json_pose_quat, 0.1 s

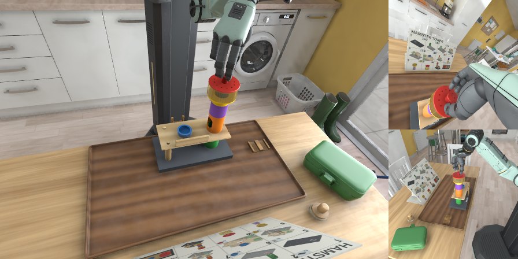R 418 -192 350, 1 0 -100, 38 -92 0, 41, tips 19 26 148, 30 86 150, 8 86 149, -13 48 80. Base. Camera 748 -624 659, -49 48 -73, 63 77 9
{"arm": {"position": [0.418, -0.192, 0.350], "rotation": [0.001, 0.981, 0.194, 0.003], "gripper": 0.041, "thumb": [0.019, 0.026, 0.148], "index": [0.030, 0.086, 0.150], "middle": [0.008, 0.086, 0.149], "ring": [-0.013, 0.048, 0.080]}, "base": [0.000, 0.000, 0.000]}

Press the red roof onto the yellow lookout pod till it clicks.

{"arm": {"position": [0.433, -0.159, 0.369], "rotation": [0.030, 0.980, 0.194, 0.042], "gripper": 0.060, "thumb": [0.019, 0.015, 0.148], "index": [0.030, 0.097, 0.150], "middle": [0.008, 0.097, 0.149]}}
